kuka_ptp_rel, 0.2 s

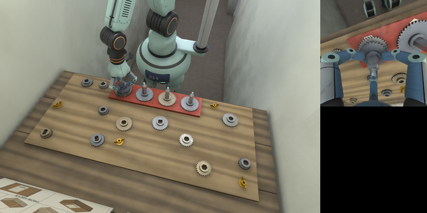R joints 24 4 140 10 27 -74, 251 -121 67, 0 0 -100, 74 67 0, 40, tips 0 -29 133, 24 14 132, -23 14 132. Torso joints 209. Base. Camera 805 176 730, -58 -11 -81, -24 97 3

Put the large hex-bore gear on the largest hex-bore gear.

PTP_REL {A1 -0.25, A2 -5.05, A3 -2.61, A4 -1.88, A5 7.59, A6 2.42}
GRIP(46.7)
